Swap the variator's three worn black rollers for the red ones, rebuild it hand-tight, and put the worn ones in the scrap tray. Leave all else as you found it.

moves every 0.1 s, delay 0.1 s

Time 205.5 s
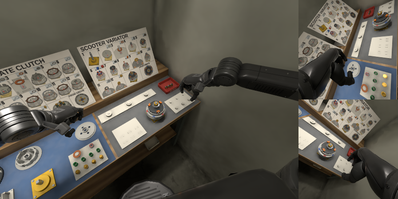C550 R548617354500600500442499581029t515516624i515578626m506543574r490540566l478539560e627557290 L431622316500600500481500402023t516479606i517427607m506456574r490460566l479461559e369567237 E485550

hold
hold
R499499499
hold
hold
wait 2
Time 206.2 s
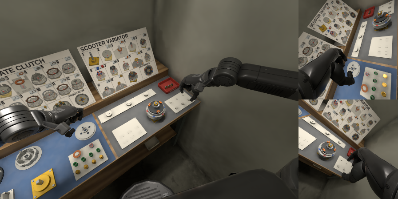C550 R548617354500600500442500581029t515516624i515578626m506543574r490540566l478539560e627557290 L431622316500600500481500402023t516479606i517427607m506456574r490460566l479461559e369567237 E485550

hold
hold
hold
hold
hold
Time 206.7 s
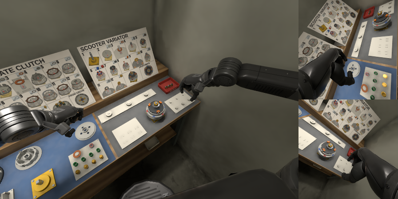C550 R548617354500600500442500581029t515516624i515578626m506543574r490540566l478539560e627557290 L431622316500600500481500402023t516479606i517427607m506456574r490460566l479461559e369567237 E485550

done
